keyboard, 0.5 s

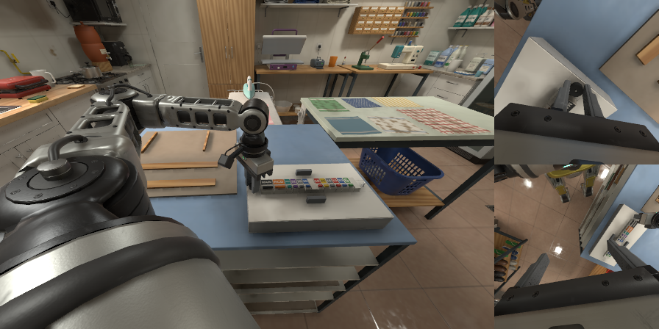R 206 -16 43, 0 100 0, -67 0 74, 110. L 14 349 336, 0 100 0, -51 0 86, 25. Base. Head 48 39. Camera 427, 0 63 78, 100 0 0

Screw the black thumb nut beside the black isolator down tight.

L> d1 w4 e62 x4
